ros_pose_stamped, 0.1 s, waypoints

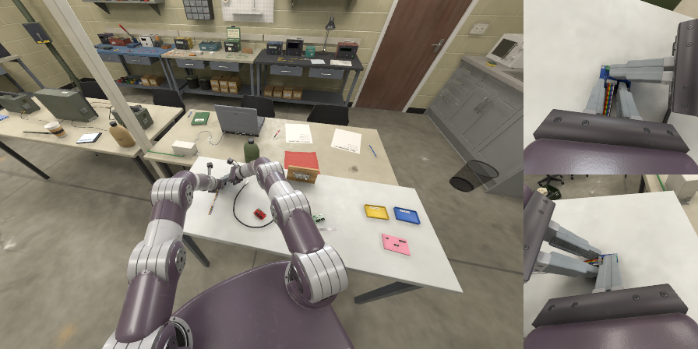R 682 -70 21, 42 71 -57, 88 -46 7, 0. L 658 -45 19, 51 -31 -80, -51 -86 1, 24. Base. Camera 9 -30 776, 62 -25 -74, -38 -92 0
right_pose: {position: {x: 0.6817, y: -0.0703, z: 0.0208}, orientation: {x: -0.749, y: -0.472, z: -0.414, w: 0.212}}
right_gripper: {position: 0.0000}
left_pose: {position: {x: 0.6579, y: -0.0449, z: 0.0192}, orientation: {x: 0.916, y: -0.249, z: 0.303, w: 0.085}}
left_gripper: {position: 0.0244}
base: {forward: 0.0000, left: 0.0000, turn_left: 0.000}

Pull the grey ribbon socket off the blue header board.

right_pose: {position: {x: 0.6789, y: -0.0689, z: 0.0029}, orientation: {x: -0.758, y: -0.471, z: -0.400, w: 0.209}}
left_pose: {position: {x: 0.6596, y: -0.0456, z: 0.0172}, orientation: {x: 0.916, y: -0.249, z: 0.302, w: 0.086}}
left_gripper: {position: 0.0084}
base: {forward: 0.0002, left: -0.0008, turn_left: 0.000}
